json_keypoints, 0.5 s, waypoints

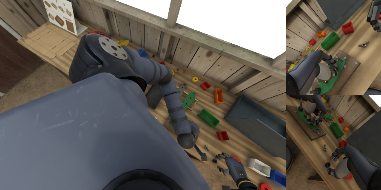R 402 -239 899, -1 0 -100, 65 76 0, 30, tips 15 24 125, 24 69 125, 6 70 125, -10 40 66, -22 39 59. L 354 -26 888, 0 0 -100, -99 -17 0, 7, tips 15 -36 125, 24 -57 125, 6 -58 125, -10 -43 56, -22 -41 51. Base. Head 62 66. Camera 78 52 1588, 19 36 -91, 88 -47 0
{"right": {"points": [402.3, -239.1, 1018.6, 385.4, -258.2, 898.7, 417.9, -220.3, 898.5], "thumb": [15.2, 24.3, 124.7], "index": [24.1, 68.8, 125.4], "middle": [6.4, 69.5, 125.4], "ring": [-9.5, 39.7, 66.3], "little": [-21.6, 39.3, 59.1]}, "left": {"points": [354.3, -25.9, 1007.9, 340.8, -28.0, 887.9, 367.5, -23.5, 887.9], "thumb": [14.7, -35.6, 124.6], "index": [23.7, -57.0, 124.9], "middle": [6.2, -58.4, 125.4], "ring": [-10.0, -43.0, 56.2], "little": [-21.5, -41.3, 51.4]}, "base": [0.0, 0.0, 0.000], "head": [1.082, 1.152]}

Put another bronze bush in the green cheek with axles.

{"right": {"points": [403.1, -237.3, 1002.7, 386.4, -256.4, 882.8, 418.9, -218.6, 882.6], "thumb": [15.4, 24.2, 124.7], "index": [24.1, 68.9, 125.3], "middle": [6.3, 69.6, 125.3], "ring": [-9.5, 39.7, 66.4], "little": [-21.5, 39.3, 59.2]}, "left": {"points": [354.0, -25.8, 1007.9, 344.0, -27.3, 887.9, 363.7, -24.0, 887.9], "thumb": [14.7, -38.6, 123.6], "index": [23.7, -56.0, 124.9], "middle": [6.2, -56.4, 124.4], "ring": [-10.3, -42.4, 56.3], "little": [-20.9, -40.7, 51.7]}}
